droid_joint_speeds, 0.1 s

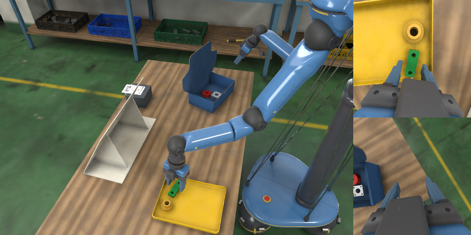R joints 5 -2 117 0 -90 0, 502 -250 122, 42 -4 -91, -8 -100 0, 69. L joints 51 27 66 -4 -88 38, 404 641 37, 0 11 -99, 100 -1 0, 51. Torso joints 721. Base. Camera 28 1171 1027, 40 -61 -69, -85 -52 -4

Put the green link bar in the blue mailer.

[0.00, 0.00, 0.00, 0.00, 0.00, 0.00, 0.26, -0.01, -0.01, -0.05, 0.00, 0.05, 0.01, 0.45, 0.000, 0.000, 0.000, 0.00]
